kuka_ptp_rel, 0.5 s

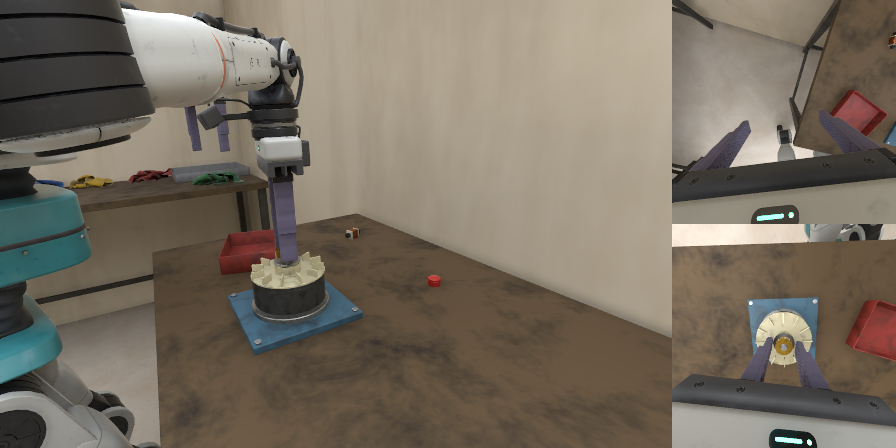R joints 96 98 -87 127 95 -97 -118, 298 -423 109, 0 0 -100, 55 84 0, 42. L joints 126 15 -114 76 126 -87 52, 500 80 239, 0 0 -100, 0 -100 0, 128. Torso joints 345. Base. Camera -35 -801 292, 74 61 -29, 63 -78 -5

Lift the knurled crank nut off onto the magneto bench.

R: PTP_REL {A1 3.53, A2 -0.14, A3 -3.57, A4 -0.10, A5 -0.36, A6 -0.34, A7 59.36}
L: PTP_REL {A1 0.00, A2 -0.01, A3 -0.17, A4 0.09, A5 0.05, A6 0.19, A7 -0.01}
SET_torso({t1 1.0})
